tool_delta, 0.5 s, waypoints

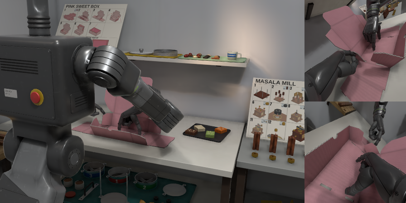R -103 522 1378, 0 100 5, -92 -2 38, 67, tips 15 -10 122, 15 99 125, 6 44 74, -10 40 66, -21 39 59. L -289 495 1459, 35 93 -8, -86 29 -41, 0, tips 32 -78 94, 28 -109 121, 5 -40 64, -10 -37 59, -22 -38 54. Base. Camera 536, 0 26 97, 100 -2 0

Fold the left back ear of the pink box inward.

R503498511503500499485t501502501i502493502m500500500r500500499l500500499 L526492504485490485501t500500500i502499500m500500500r500500500l500500500 B500500500
